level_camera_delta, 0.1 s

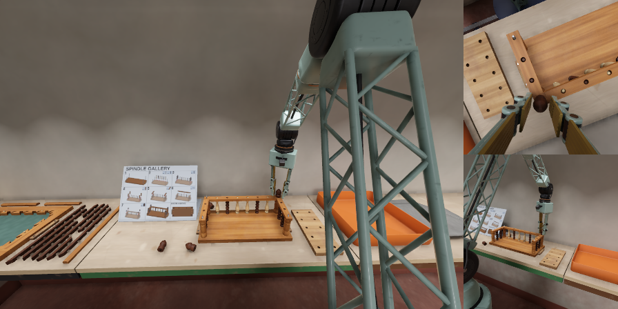R 254 477 718, 0 100 0, -88 0 48, 40. Base. Head -21 20. Camera 1482, 0 34 94, 100 0 0

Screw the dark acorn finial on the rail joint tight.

R500500500500481500460 B500500500
